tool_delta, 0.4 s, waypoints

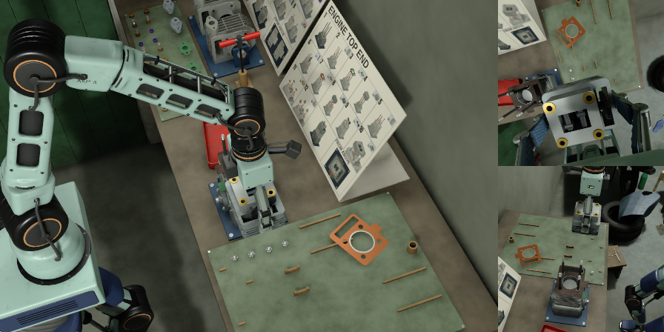R -66 1196 797, 0 100 0, 32 0 -95, 113. Base. Camera 1469, -5 80 60, 100 7 0

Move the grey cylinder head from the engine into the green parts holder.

R490581635500500500491
